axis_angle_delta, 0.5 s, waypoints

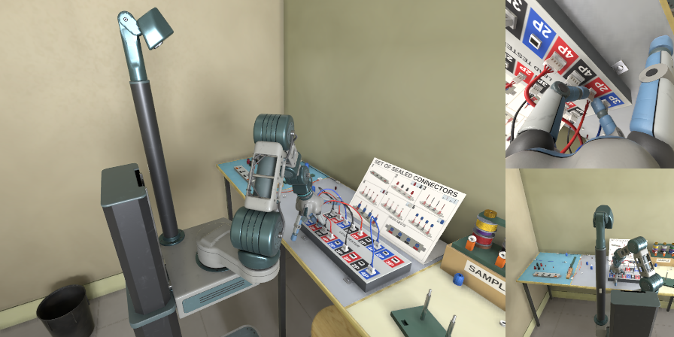R 496 58 67, 40 1 -92, 1 100 2, 12, tips 0 -14 156, 120 0 142, 0 17 157, -120 0 142. Base. Camera -130 -678 731, 39 83 -40, 89 -45 -5

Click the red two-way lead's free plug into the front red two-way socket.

position: 0.1 0.0 0.1; rotation: -0.75 0.14 -0.64 0.1; gripper: 1.9; thumb: 0.0 -0.7 0.2; index: 0.4 0.0 -0.4; middle: 0.0 0.0 0.0; ring: -0.9 0.0 -0.9
base: -0.1 0.0 0.0
